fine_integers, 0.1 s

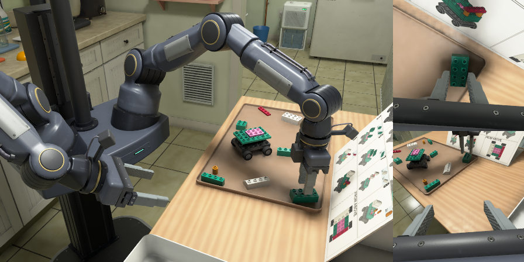R 467 -113 131, 33 80 -50, 92 -38 0, 87. L 655 211 50, 0 0 -100, 72 -70 0, 31. Base. Camera 936 -464 609, -60 62 -51, 72 69 -1
46693,-11278,13114,-19367,-12907,-11100,8700,65501,21078,5002,28932,12217,0,3087,0,0,0

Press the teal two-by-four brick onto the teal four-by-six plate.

46721,-11255,13095,-19368,-12921,-11112,8700,65608,21088,4269,28967,12348,-36,3087,0,-3,-1
